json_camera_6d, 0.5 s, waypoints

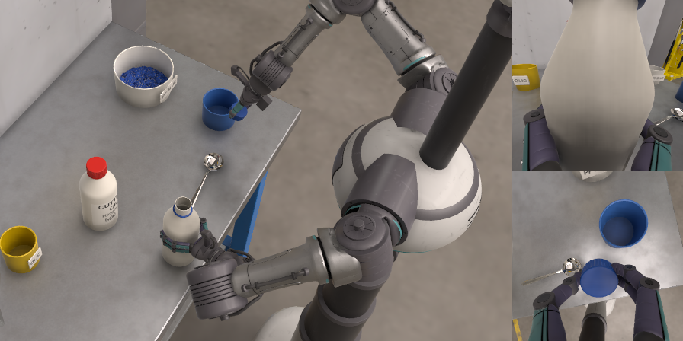R -41 -132 1584, -43 39 82, 58 -58 58, 28, tips 0 -19 95, 8 19 96, -8 21 96. L -156 108 1437, -76 -55 36, 65 -56 51, 55, tips 0 32 95, 8 -34 96, -8 -34 97. Camera 1335, 13 -58 -81
{"right": {"position": [-0.041, -0.132, 1.584], "rotation": [-0.696, -0.718, -0.022, 0.577, -0.578, 0.577], "gripper": 0.028, "thumb": [0.000, -0.019, 0.095], "index": [0.008, 0.019, 0.096], "middle": [-0.008, 0.021, 0.096]}, "left": {"position": [-0.156, 0.108, 1.437], "rotation": [0.078, -0.618, -0.783, 0.648, -0.565, 0.510], "gripper": 0.055, "thumb": [0.000, 0.032, 0.095], "index": [0.008, -0.034, 0.096], "middle": [-0.008, -0.034, 0.097]}}

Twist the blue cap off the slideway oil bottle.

{"right": {"position": [-0.073, -0.180, 1.643], "rotation": [-0.722, -0.675, -0.153, 0.502, -0.663, 0.555], "gripper": 0.014, "thumb": [0.000, 0.016, 0.071], "index": [0.008, -0.010, 0.081], "middle": [-0.008, -0.011, 0.080]}, "left": {"position": [-0.156, 0.108, 1.437], "rotation": [0.077, -0.619, -0.782, 0.648, -0.565, 0.511], "gripper": 0.057, "thumb": [0.000, 0.033, 0.095], "index": [0.008, -0.035, 0.096], "middle": [-0.008, -0.035, 0.097]}}
